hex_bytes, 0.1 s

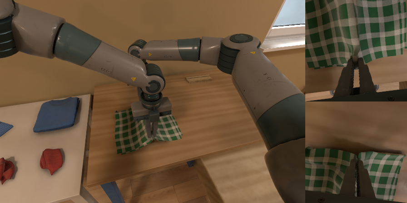R -54 478 549, 0 100 0, 97 0 25, 4. L -4 478 343, 0 100 0, 97 0 25, 11. Base. Head -14 41. Camera 1385, 0 66 75, 100 0 0

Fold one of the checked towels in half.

800800800800800800F48800800800800800800FBB800800800800800
